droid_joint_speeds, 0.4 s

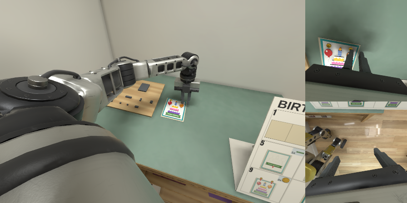R joints 130 71 -124 132 -78 85 11, 319 -271 1037, 0 0 -100, 71 -71 0, 100. L joints 61 42 -61 64 -103 88 48, 530 308 873, -4 -16 -99, 53 -84 12, 17. Torso joints 446. Base. Head 49 44. Camera 94 62 1323, 47 55 -69, 75 -66 0

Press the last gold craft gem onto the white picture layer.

[0.00, 0.00, 0.00, 0.00, 0.00, 0.00, 0.00, 0.09, -0.01, -0.01, 0.00, -0.02, 0.00, -0.01, -0.01, 0.85, 0.000, 0.000, 0.000, 0.000, 0.00, 0.00]
